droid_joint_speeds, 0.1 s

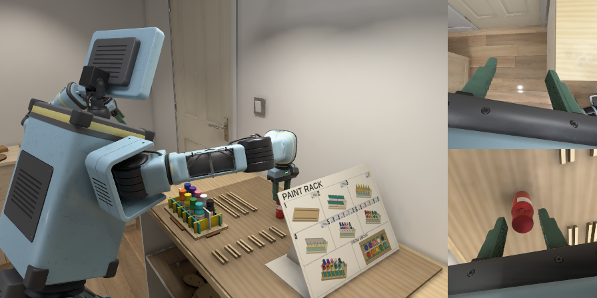R joints 124 42 -113 66 -76 78 -53, 613 -369 104, -1 0 -100, -96 26 1, 46. L joints 108 86 -45 130 -91 94 13, 414 396 339, 57 0 -82, -41 -86 -29, 70. Torso joints 424. Base. Camera -354 -932 651, 71 63 -30, 66 -75 -1

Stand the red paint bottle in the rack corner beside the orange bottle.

[0.00, 0.04, 0.00, 0.05, -0.02, -0.04, 0.02, 0.59, 0.00, 0.00, 0.00, 0.00, 0.00, 0.00, 0.00, 0.36, 0.000, 0.000, 0.000, 0.00]
